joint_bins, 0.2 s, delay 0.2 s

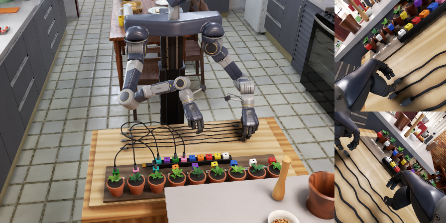R joints 9 55 -68 95 25 -85 49, 496 60 104, 3 3 -100, 94 33 4, 26, tips 15 27 124, 24 67 125, 6 68 125, -9 40 66, -22 39 59. L joints 70 40 -69 102 35 -76 10, 507 306 54, 0 -1 -100, -100 2 0, 17, tips 15 -30 125, 24 -63 125, 6 -63 125, -10 -40 66, -22 -39 59. Torso joints 626. Base. Camera 1816 -194 1125, -82 7 -56, 9 100 -2

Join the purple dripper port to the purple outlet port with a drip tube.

128 128 128 128 128 128 128 69 128 128 128 128 128 128 128 128 128 128 128 128 128 128 128 129 125 126 126 125 131 127 45 128 128 128 128 128 128 128 128 128 128 128 128 128 128 128 128 128 128 128
